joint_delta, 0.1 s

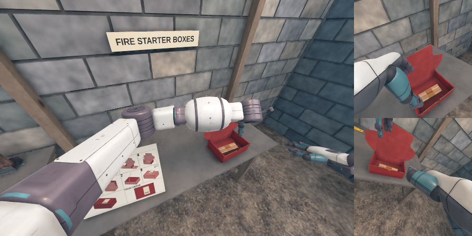R joints 34 105 -54 118 69 -25 31, 473 -567 1020, 0 1 -100, 100 6 0, 51, tips 77 112 85, 38 177 120, 6 189 125. L joints 83 2 -83 90 33 -91 108, 677 -282 1076, 11 -26 -96, -94 -33 -2, 95, tips 21 0 153, 30 -115 155, 6 -116 155. Torso joints 561. Base. Camera 124 8 1553, 78 7 -62, 10 -100 0

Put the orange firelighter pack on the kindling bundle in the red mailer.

R501500500501498499502499t497500500i500500500m501500501 L535531530559553460461499t500500500i500500500m500500500 B500500500
